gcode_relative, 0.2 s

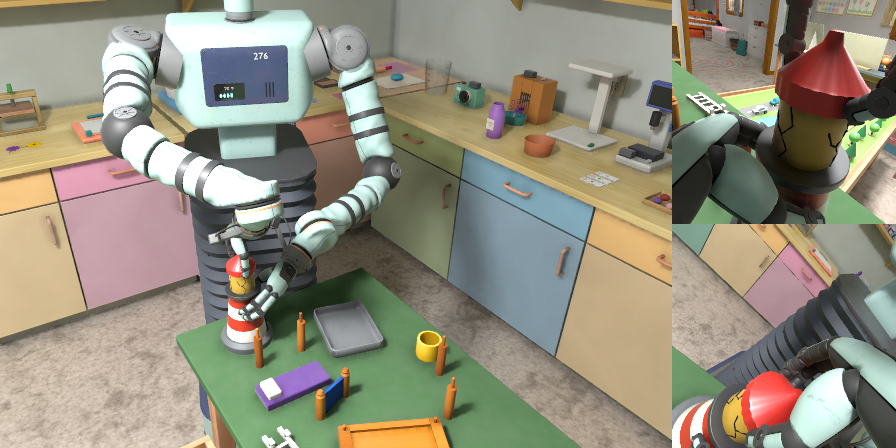R 451 -62 919, 0 1 -100, -98 -22 0, 48, tips 13 9 105, 18 70 105, 3 69 105. L 452 -59 831, -8 -82 -57, -100 9 0, 57, tips 13 -4 104, 18 -72 105, 4 -74 105. Base. Camera 1353 -95 1512, -85 20 -49, 23 97 1

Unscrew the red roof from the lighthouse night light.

T1 G91 G1 X0.6 Y-0.1 Z1.1 A-0.1 B-0.2 C15.1 S33.8
T1 M100 (thumb) -2.5 -14.4 6.0
T1 M100 (index) -0.3 10.0 3.1
T1 M100 (middle) -0.2 6.0 1.1
T2 G91 G1 X-0.2 Y0.3 Z0.1 A0.0 B0.0 C0.0 S40.5
T2 M100 (thumb) 1.9 -22.4 -6.1
T2 M100 (index) -0.8 13.5 -2.9
T2 M100 (middle) -0.1 7.6 -1.8
